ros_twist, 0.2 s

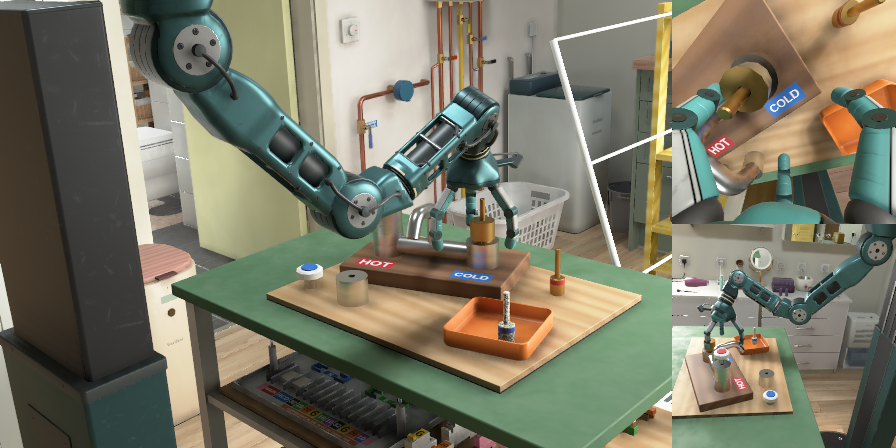R 595 -53 122, 0 0 -100, -76 -65 0, 126, tips 0 -77 151, 59 34 153, -60 35 153. Base. Camera -512 -925 631, 63 70 -32, 73 -68 -6

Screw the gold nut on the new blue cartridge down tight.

twist: {linear: {x: 0.046, y: -0.031, z: -0.003}, angular: {x: 0.00, y: 0.00, z: 0.00}}
gripper: {position: 0.123}
thumb: {thumb_x: 0.000, thumb_y: 0.031, thumb_z: 0.009}
index: {index_x: 0.000, index_y: 0.000, index_z: 0.000}
middle: {middle_x: 0.000, middle_y: 0.000, middle_z: 0.000}
cmd_vel: {linear: {x: 0.000, y: 0.000}, angular: {z: 0.00}}
